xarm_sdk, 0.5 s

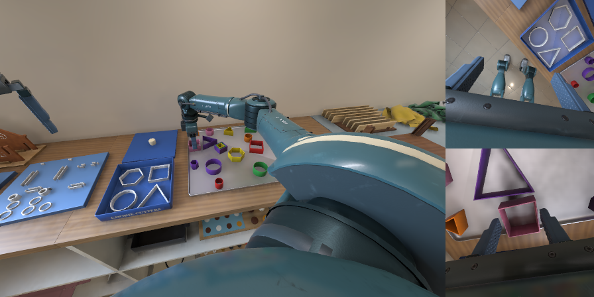R 586 -374 39, 0 -1 -100, -83 55 -1, 63. L 511 57 323, 0 0 -100, 0 -100 0, 110. Base. Head -46 40. Camera 89 -61 479, 53 -55 -64, -72 -70 0
right.set_servo_cartesian([585.7, -374.0, 38.9, -179.7, -0.1, -123.6])
right.set_gripper_position(488)
left.set_servo_cartesian([511.5, 56.6, 322.7, -180.0, 0.0, 0.0])
left.set_gripper_position(850)
base.move(0.0, 0.0, 0.0)
head.move(-45.8, 40.1)

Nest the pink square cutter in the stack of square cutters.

right.set_servo_cartesian([585.4, -373.6, 32.5, -180.1, -0.2, -123.3])
right.set_gripper_position(390)
left.set_servo_cartesian([511.4, 56.8, 322.7, -180.0, 0.0, 0.0])
base.move(0.1, 0.2, 0.0)
